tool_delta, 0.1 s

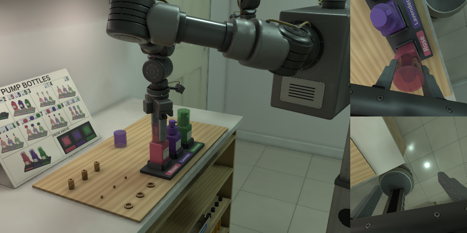R 308 296 1595, 0 100 0, 64 0 77, 110. L -49 459 1048, 0 100 0, 44 0 -90, 45. Base. Camera 595, 0 36 93, 100 0 0

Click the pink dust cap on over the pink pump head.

R499500500 L501500501500500500489 B500500500
